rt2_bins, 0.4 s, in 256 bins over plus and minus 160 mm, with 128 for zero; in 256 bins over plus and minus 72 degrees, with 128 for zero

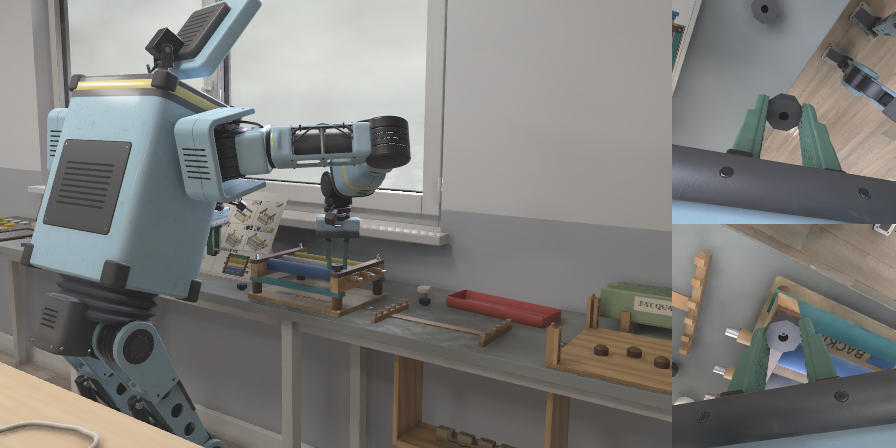R 388 -287 894, 0 0 -100, -61 79 0, 29. L 362 140 885, -1 1 -100, -95 -32 1, 29. Base. Camera -989 -1291 1274, 80 58 -16, 59 -81 1

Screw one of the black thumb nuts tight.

0 128 128 128 128 128 128 254 136 50 153 128 128 152 255 128 128 128
